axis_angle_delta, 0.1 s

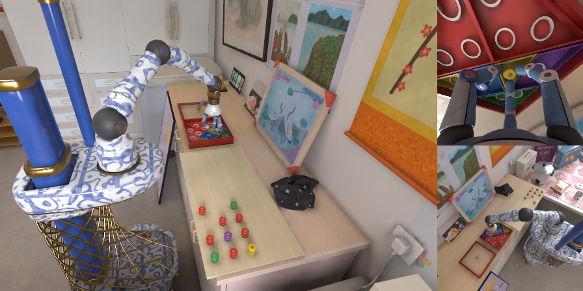R 507 312 39, 0 0 -100, 100 1 0, 25, tips 0 -21 146, 18 10 145, -18 10 146. Base. Camera 223 -821 723, 22 79 -56, 97 -25 4

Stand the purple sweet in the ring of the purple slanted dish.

position: 0.0 0.0 0.1; gripper: 2.9; thumb: 0.0 -0.2 0.1; index: 0.2 0.1 0.1; middle: -0.2 0.1 0.1
base: 0.0 0.0 0.0
